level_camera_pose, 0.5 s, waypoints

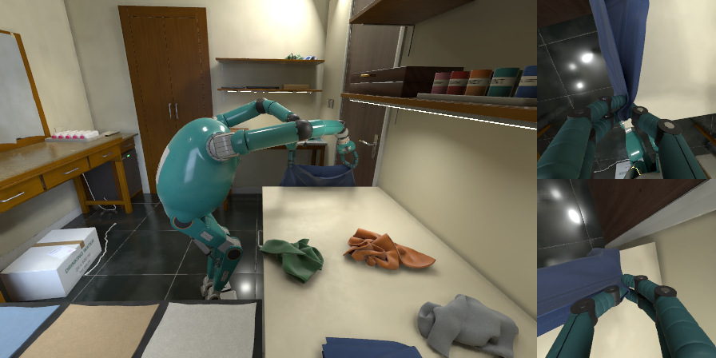R 466 399 1277, 44 89 9, 89 -42 -16, 0, tips 0 -6 146, 12 1 146, -12 4 146. L 127 399 1275, -1 100 2, -23 1 -97, 0, tips 0 5 146, 12 -9 146, -12 -7 148. Base. Camera 1347, 0 36 93, 100 -1 0
R617600569544589509589458484000t500500500i500500500m500500500 L532600569499600502477501403000t500500500i500500500m500500500 B500500500

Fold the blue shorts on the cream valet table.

R617599569544589509589458483000t500531480i500479487m500479487 L531600569498600501476501403000t500471480i500522489m500526486 B473416498
